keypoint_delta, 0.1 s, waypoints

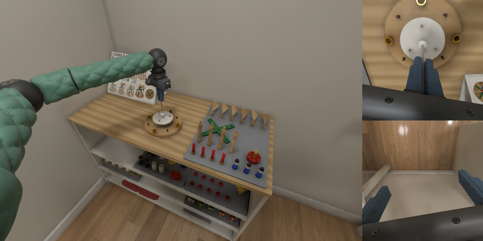R 787 323 256, 0 100 0, -98 0 20, 110. L -109 466 732, 0 100 -1, -77 0 64, 5. Base. Head 11 40. Camera 646, 0 65 76, 100 0 0

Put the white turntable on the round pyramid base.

R500500500500499500500500500 L499514499506500498497500505 B500500500 E497500
